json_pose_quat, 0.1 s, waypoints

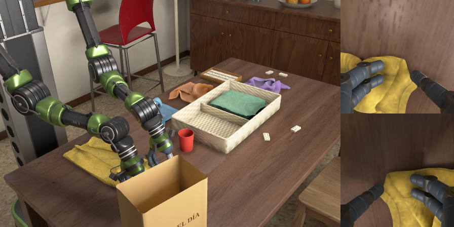R 686 -70 25, -3 0 -100, -100 0 3, 38, tips 0 -28 145, 12 27 146, -12 27 146. L 671 80 26, -3 -1 -100, 100 9 -3, 38, tips 0 28 145, 12 -27 147, -12 -27 146. Base. Camera 1406 -639 864, -59 63 -51, 74 67 -4
{"right": {"position": [0.686, -0.070, 0.025], "rotation": [0.011, 0.708, -0.706, -0.012], "gripper": 0.038, "thumb": [0.000, -0.028, 0.145], "index": [0.012, 0.027, 0.146], "middle": [-0.012, 0.027, 0.146]}, "left": {"position": [0.671, 0.080, 0.026], "rotation": [0.010, -0.674, -0.738, 0.015], "gripper": 0.038, "thumb": [0.000, 0.028, 0.145], "index": [0.012, -0.027, 0.147], "middle": [-0.012, -0.027, 0.146]}, "base": [0.000, 0.000, 0.000]}

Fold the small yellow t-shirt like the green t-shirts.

{"right": {"position": [0.685, -0.070, 0.016], "rotation": [0.010, 0.708, -0.706, -0.012]}, "left": {"position": [0.670, 0.080, 0.017], "rotation": [0.008, -0.677, -0.736, 0.011], "index": [0.012, -0.027, 0.146], "middle": [-0.012, -0.026, 0.147]}, "base": [-0.001, -0.001, 0.000]}
